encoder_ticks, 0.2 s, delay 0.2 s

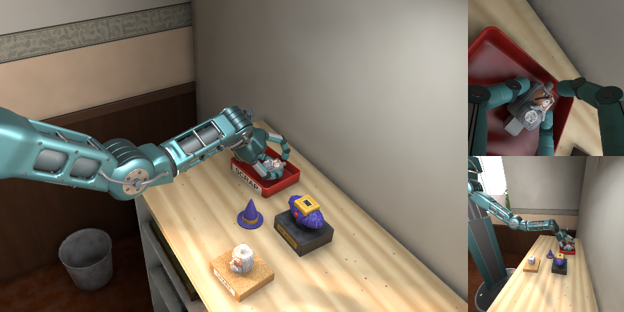R joints -34 42 52 26 -62 63, 636 379 41, 71 15 -69, 51 -78 36, 40, tips 0 -31 153, 20 12 150, -26 15 152. Torso joints 641. Camera 408 -479 752, 10 78 -62, 99 -12 1
1660,2526,2634,2347,1344,2759,40,0,-31,153,20,12,150,-26,15,152,641

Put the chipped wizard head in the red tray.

1660,2517,2702,2335,1293,2787,51,0,-38,152,28,16,151,-32,18,152,641
